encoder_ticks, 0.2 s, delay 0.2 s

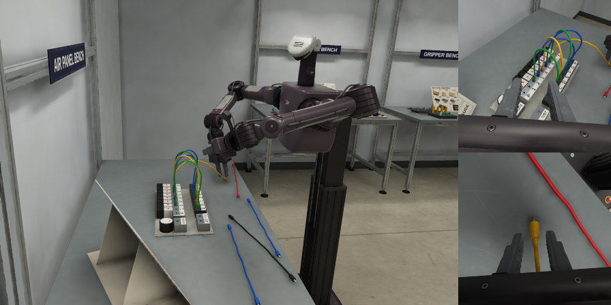R joints 90 57 -117 111 -71 3 95, 349 -250 44, -23 4 -97, -72 67 20, 29. L joints 13 113 -27 110 -4 47 -96, 498 311 346, 44 -76 -47, -87 -50 0, 33. Torso joints 773. Base. Camera 678 1581 742, -18 -94 -30, -98 17 5
3074,2691,718,3313,1244,2078,3129,29,2194,3333,1744,3305,2002,2579,960,33,773,0,0,2048

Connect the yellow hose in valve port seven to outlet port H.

3048,2686,712,3303,1267,2059,3124,29,2194,3332,1744,3304,2002,2579,960,33,773,0,0,2048
